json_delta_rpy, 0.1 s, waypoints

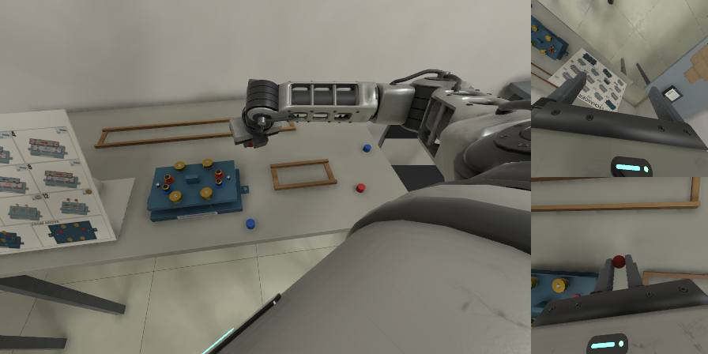R 487 -276 914, 46 -12 -88, -25 -97 0, 21. L 411 368 1353, 0 0 -100, 0 100 0, 110. Base. Head -36 52. Camera 100 -44 1330, 50 -36 -79, -59 -81 0

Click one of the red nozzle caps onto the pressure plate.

{"right": {"position": {"x": -21.2, "y": 81.2, "z": 15.1}, "rotation": {"roll": 0.2, "pitch": 0.1, "yaw": -2.6}, "grip": 0.00}, "left": {"position": {"x": 0.1, "y": 0.0, "z": 0.1}}, "base": {"forward": -0.2, "left": -0.1, "turn_left": 0.0}, "head": {"pan": 0.3, "tilt": -0.2}}
